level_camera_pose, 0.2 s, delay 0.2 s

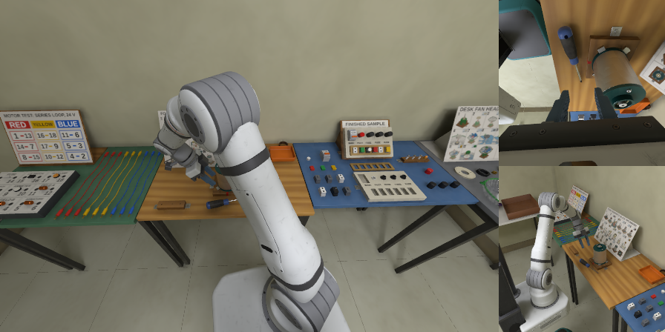R -151 546 475, 48 87 8, -16 0 99, 41. Base. Camera 710, 0 71 71, 100 0 0
R462636369548587508484500599041 B500500500

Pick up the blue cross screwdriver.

R462649364570570516477500597050
